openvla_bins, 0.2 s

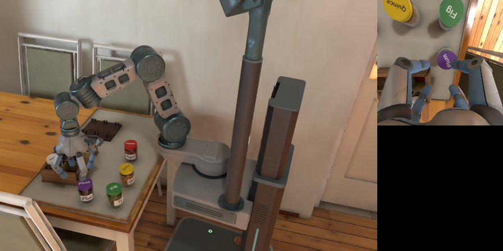R -396 156 1225, -5 83 55, -80 30 -52, 71, tips 0 -45 158, 46 0 157, 0 45 157, -46 0 157. Base. Camera 951, 4 -84 -55

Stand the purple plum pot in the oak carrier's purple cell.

143 141 122 128 128 128 113 128 128 128 128 128 128 128 128 128 128 128 128 128 128 128
